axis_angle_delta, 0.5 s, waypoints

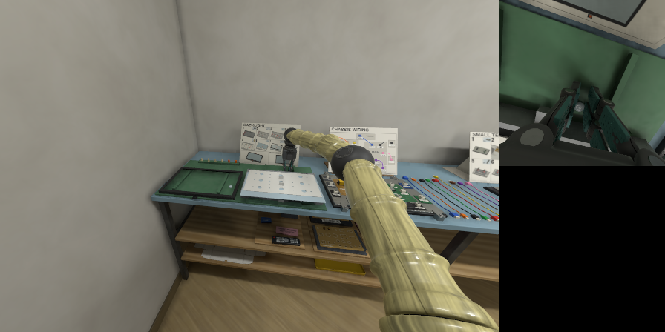R 1033 -378 30, 0 0 -100, -26 -97 0, 17. Base. Head -8 27. Camera 141 -13 544, 88 -12 -46, -13 -99 0

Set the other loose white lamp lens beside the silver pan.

position: 0.0 0.0 0.8; rotation: -0.48 0.00 0.88 0.5; gripper: 3.2
base: 0.0 0.0 0.0
